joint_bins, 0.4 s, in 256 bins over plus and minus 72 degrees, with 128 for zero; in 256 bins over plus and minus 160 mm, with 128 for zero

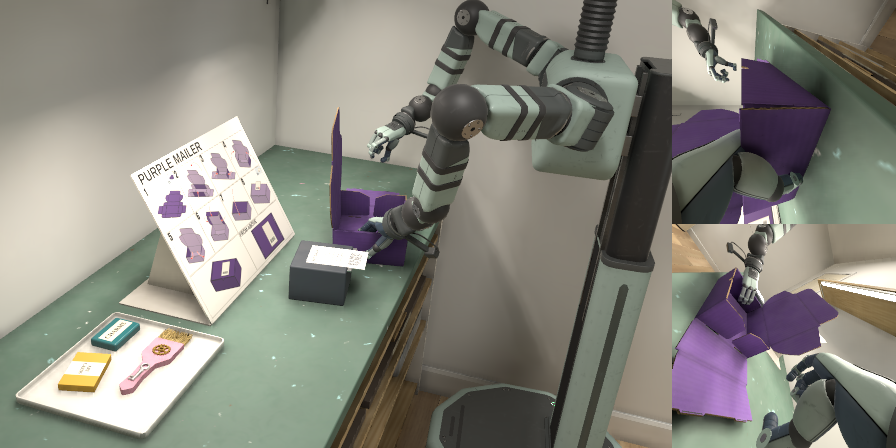R joints 117 27 -9 104 -58 0 -93, 502 -183 101, 37 28 -89, 35 84 41, 30, tips 13 10 91, 13 69 91, 5 36 63, -8 34 55. L joints 108 46 11 120 -30 23 -138, 449 207 20, 55 13 -82, -30 95 -5, 5, tips 14 -31 104, 17 -48 103, 4 -49 105, -11 -51 103. Torso joints 743. Base. Camera 224 1548 699, 19 -89 -41, -97 -24 7

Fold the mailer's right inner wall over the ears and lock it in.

99 126 142 95 128 118 142 93 128 128 128 128 128 128 128 128 128 128 128 128 128 128 128 128 128 128 127 0 128 128 128 128 128 128 128 128 128 128 128 128 128 128 128 128
